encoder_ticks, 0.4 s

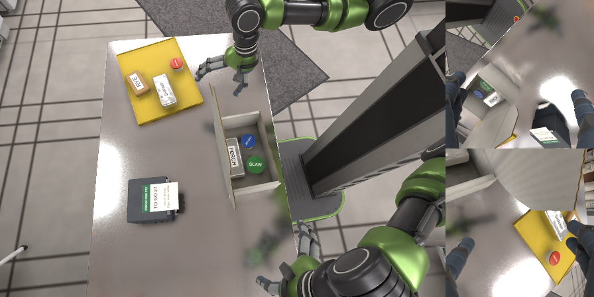R joints -1 -19 120 10 -107 16, 399 -198 139, 53 0 -85, 81 -27 51, 116, tips 0 -67 146, 12 66 147, -12 66 146. L joints 25 -19 131 5 -84 -159, 348 290 202, -5 -34 -94, 76 60 -25, 126, tips 0 75 145, 12 -74 147, -12 -74 147. Torso joints 793. Base. Camera 472 235 764, -7 -34 -94, -98 18 1
2037,1832,3412,2166,828,2234,116,0,-67,146,12,66,147,-12,66,146,2329,1833,3537,2100,1088,236,126,0,75,145,12,-74,147,-12,-74,147,793,0,0,2048

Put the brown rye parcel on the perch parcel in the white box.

2082,1959,3277,1958,837,1792,116,0,-67,146,12,66,147,-12,66,146,2329,1834,3537,2099,1088,236,126,0,75,145,12,-74,147,-12,-74,147,794,0,0,2048
